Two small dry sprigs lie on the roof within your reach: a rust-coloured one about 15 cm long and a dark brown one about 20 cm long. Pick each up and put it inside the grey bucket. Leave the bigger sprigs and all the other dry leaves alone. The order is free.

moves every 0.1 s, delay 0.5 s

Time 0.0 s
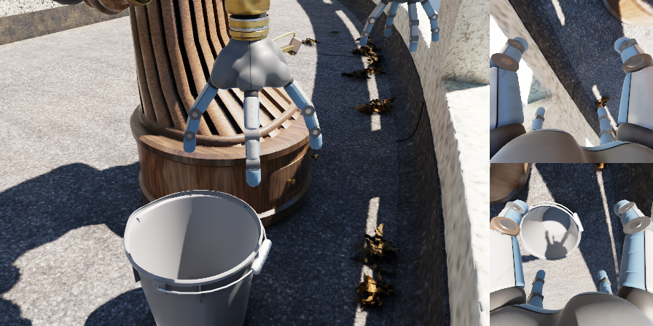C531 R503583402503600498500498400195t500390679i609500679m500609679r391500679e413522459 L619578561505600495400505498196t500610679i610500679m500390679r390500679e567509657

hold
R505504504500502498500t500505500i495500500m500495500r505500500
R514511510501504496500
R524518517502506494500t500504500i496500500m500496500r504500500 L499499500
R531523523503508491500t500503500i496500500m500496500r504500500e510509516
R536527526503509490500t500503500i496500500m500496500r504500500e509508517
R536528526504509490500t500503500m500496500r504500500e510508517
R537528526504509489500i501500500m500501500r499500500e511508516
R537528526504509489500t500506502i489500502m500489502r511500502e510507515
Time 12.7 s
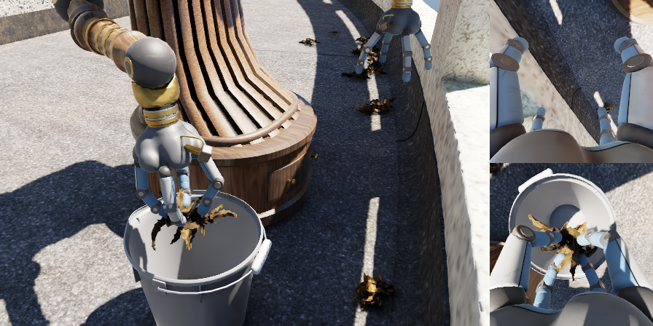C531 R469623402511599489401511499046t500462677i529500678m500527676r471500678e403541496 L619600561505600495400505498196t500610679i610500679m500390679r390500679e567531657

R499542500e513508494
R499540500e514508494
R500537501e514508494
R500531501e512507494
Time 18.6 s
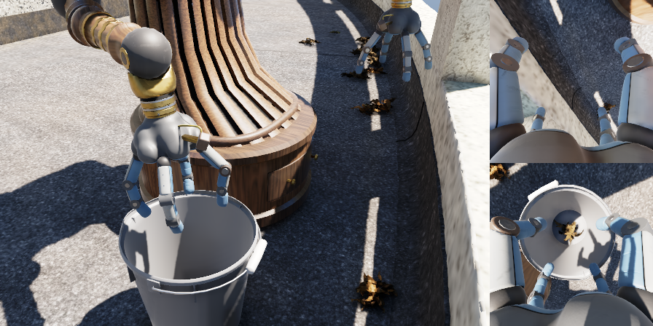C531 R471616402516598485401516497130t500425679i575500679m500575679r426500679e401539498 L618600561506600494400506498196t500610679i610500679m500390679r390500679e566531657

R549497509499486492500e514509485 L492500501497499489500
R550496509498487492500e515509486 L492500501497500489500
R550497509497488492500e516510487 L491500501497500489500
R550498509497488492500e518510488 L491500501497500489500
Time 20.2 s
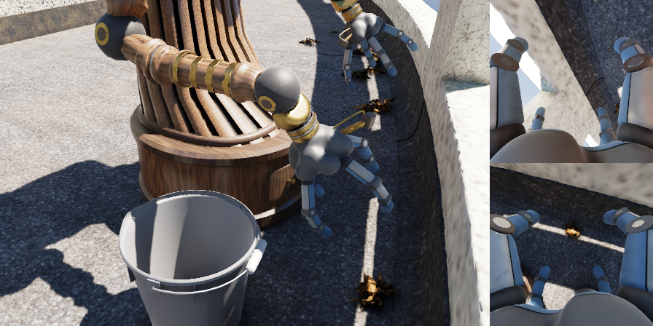C531 R555625417556583501438543434160t500410679i589500679m500590679r410500679e431556476 L609600562556581482417556493196t500610679i610500679m500390679r390500679e537525671

R520540502498498499500
R520540502498499499500
R520539502499499499500
R517532502499499499500
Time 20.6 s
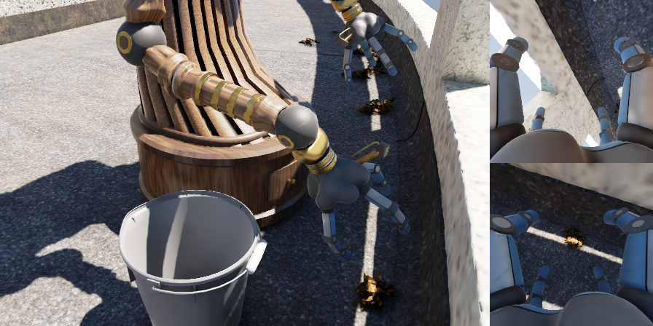C531 R567642419559580502443544431160t500410679i589500679m500590679r410500679e443559476 L609599561556581482417555493196t500610679i610500679m500390679r390500679e537525671

R511523501
R505511501499500500500
R502503501
hold
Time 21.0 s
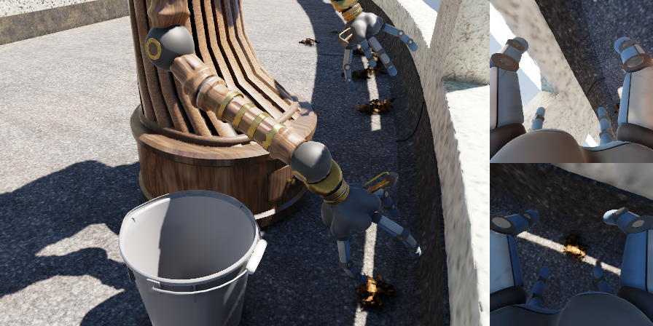C531 R576661420561579503446544428160t500410679i589500679m500590679r410500679e459562476 L609599561556581482417555493196t500610679i610500679m500390679r390500679e537525671

hold
hold
hold
hold
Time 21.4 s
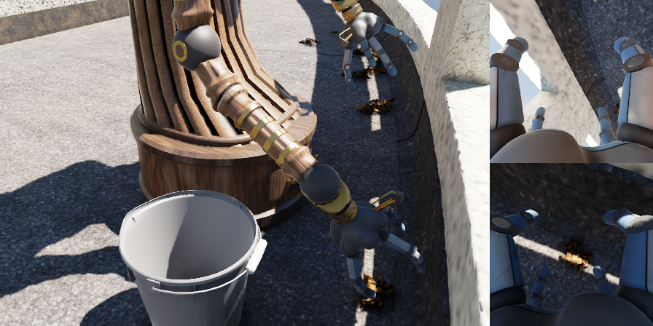C531 R582671421562578503448545427160t500410679i589500679m500590679r410500679e472562478 L609600561556581482417555493196t500610679i610500679m500390679r390500679e537524671

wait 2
R497506500t500507500i494500500m500495500r506500500
R496514500t500513500i488500500m500489500r511500500
R498522498t500512500i487500500m500488500r512500500
R502527496i487500500m500488500r512500500
R501527497t500503500i488500500m500488500r512500500 L499499500
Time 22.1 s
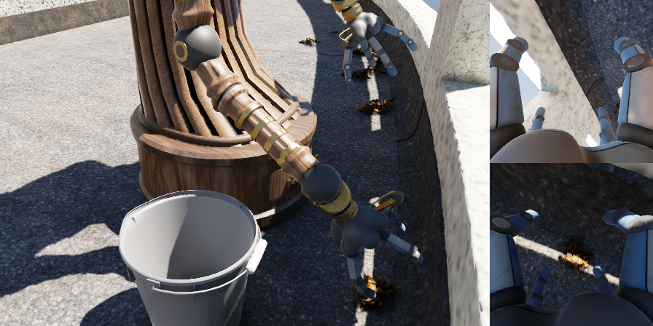C531 R582671421562578503448544427160t500410679i589500679m500590679r410500679e472562478 L609600561556581482417555493196t500610679i610500679m500390679r390500679e537524671

R499523499t500503500i488500500m500488500r512500500
R499515499t500506500i488500500m500488500r512500500
R502507497t500508500i488500500m500488500r512500500
R504504497t500511500i488500500m500488500r512500500
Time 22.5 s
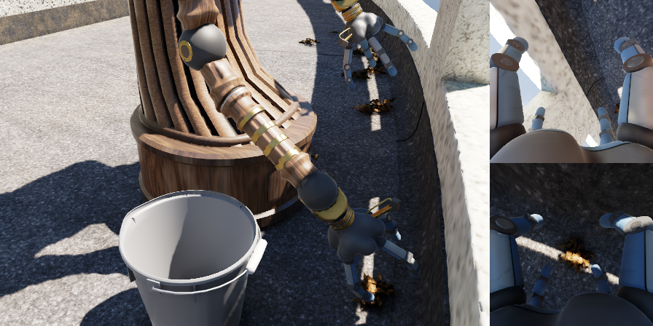C531 R581677421562578503448544427139t500422679i579500679m500581679r419500679e477562478 L609599561556581482417555493196t500610679i610500679m500390679r390500679e537524671

R504503497t500512500i488500500m500488500r512500500
R504503497t500512500i488500500m500488500r512500500
R502503497t500512500i488500500m499500500r499500500
R500503498t500512500i488500500m499502499
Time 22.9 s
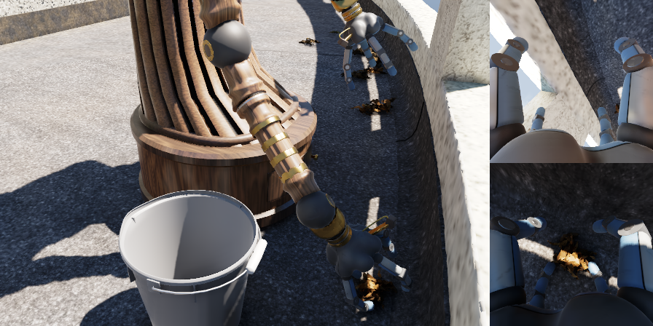C531 R582687420563578503448545427121t500426679i565500679m500567679r433500679e490560474 L609599561556581482417555493196t500610679i610500679m500390679r390500679e536524671

R497503499t500512500i488500500
R496503500t500512500i488500500
R497503500t500512500i488500500
R497503500t500512500i488500500
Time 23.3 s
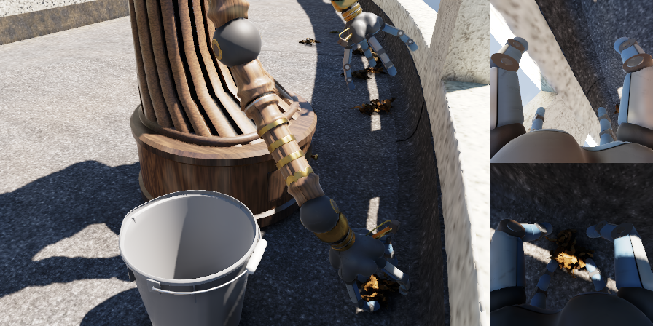C531 R583689419562578503448544427094t500441679i551500679m501555679r446499679e495558472 L609599561556581482417555493196t500610679i610500679m500390679r390500679e536524671

R497503500t500512500i487500500
Rt500512500i487500500m498503501
Rt500512500i492500500
R498501501t500504500i493500499
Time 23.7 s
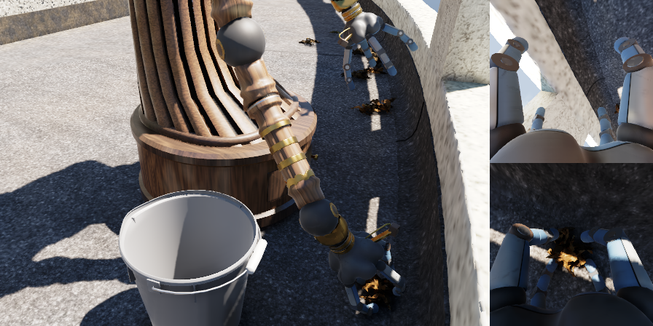C531 R583691418562578503448544427080t500456679i537500679m501555678r444499679e497557470 L609599561556581482417555493196t500610679i610500679m500390679r390500679e536524671

R498500501t500502498i497500498m497498501r503503500
R498499500t500502497i492499495m497493499r507503499
R498497500
R498493501i495500497
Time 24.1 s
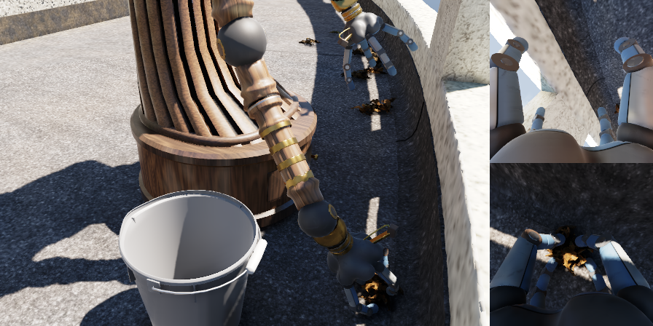C531 R582691418562578503448544427063t500471679i522500680m503553678r446496678e498557469 L609599561556581482417555493196t500610679i610500679m500390679r390500679e536524671

R498490502t500502499m499498500r504502499
R498484501t500502500i497500499m499498500
R497478501
R496472501
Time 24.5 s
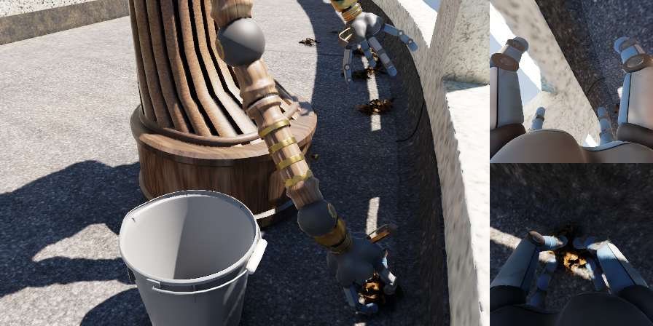C531 R582691418562578503448544427058t500475678i517500679m502552678r447498678e497558470 L609599561556581482417555493196t500610679i610500679m500390679r390500679e537524671

R496468502t500501499r504501499
R496469502
R497474502
R498485501
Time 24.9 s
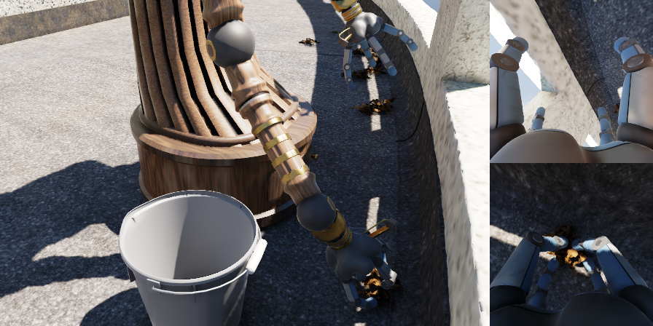C531 R581687418562579503448544427053t500477677i514500677m501550678r449499678e490560474 L609599561556581482417555493196t500610679i610500679m500390679r390500679e536524671

hold
R500500500
hold
R498498499
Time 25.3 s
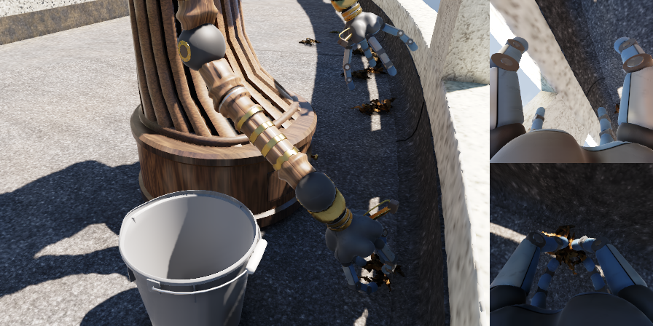C531 R579674419561579503447543427052t500478677i514500677m501550678r449499678e473562477 L609599561556581482417555493196t500610679i610500679m500390679r390500679e536524671

R493489498500502500500
R486479497500504500500e465499495
R479468496500505500500e453497493
R474461496500506499500e449494495
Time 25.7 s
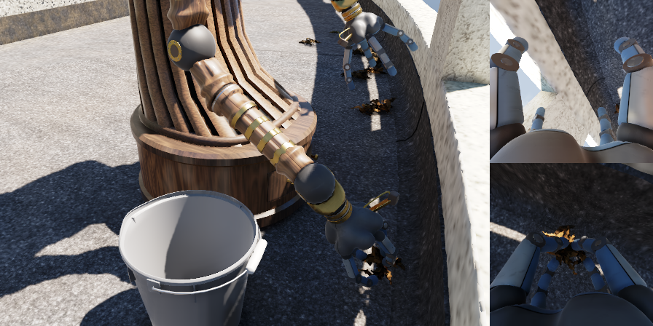C531 R579670419562578503448544427052t500478677i514500677m501549678r449499678e469562477 L609599561556581482417555493196t500610679i610500679m500390679r390500679e536524671

R472458496500506499500e451491499 L500499500
R472457495500506499500e455490501
R471457494501507499500e459490504
R470458495501507500500e462489507
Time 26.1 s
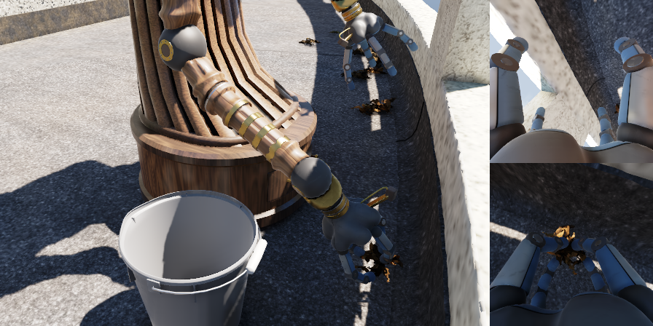C531 R575666418562579501445544429052t500478677i514500677m501549678r449499678e461562477 L609599561556581482417555493196t500610679i610500679m500390679r390500679e537525671

R469459495500507500500e465488510
R468459494500508499500e467487512
R467460493500508499500e469487513
R466462494501509500500e471487515
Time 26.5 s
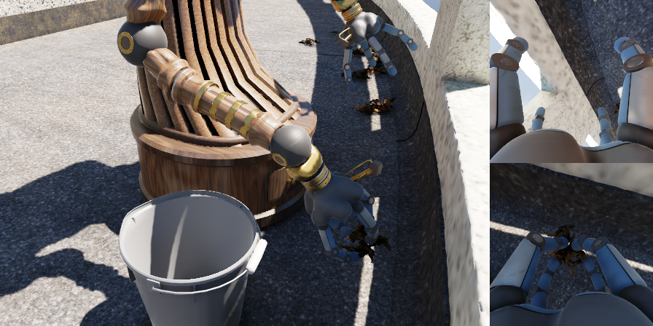C531 R564648416561579494438543434052t500478677i514500677m501549678r450499678e439558476 L609599561556581482417555493196t500610679i610500679m500390679r390500679e537525671

R464464494501510500500e473486517
R462466494500510500500e474485520
R459471494500511500500e476485523
R457478494501513501500e479485526
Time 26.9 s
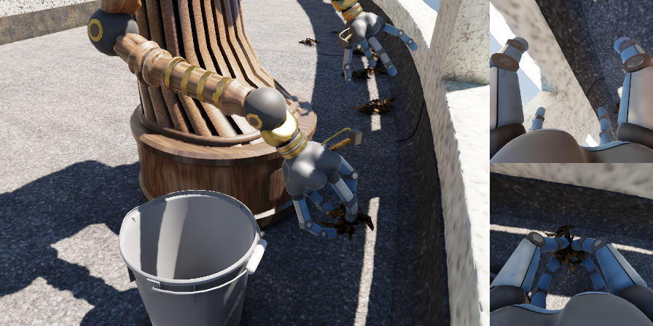C531 R550629413560579487431543442052t500478677i514500677m501549678r450499678e423553480 L609599561556581482417555493196t500610679i610500679m500390679r390500679e537525671

R457489494501514502500e484486528
R457498494501515502500e488488528
R454503495503514504500e491490525
R451503494505512506500e493491519
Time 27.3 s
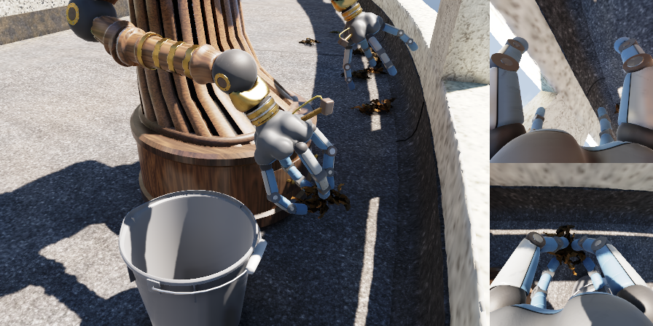C531 R534613411558579479423544453051t500478677i514500677m501549678r450499678e411547488 L609599561556581482417555493196t500610679i610500679m500390679r390500679e537525671

R450503493507511508500e494493510
R451503494509509510500e495496502
R452502494509508511500e496498496
R454502493509507511500e497499492
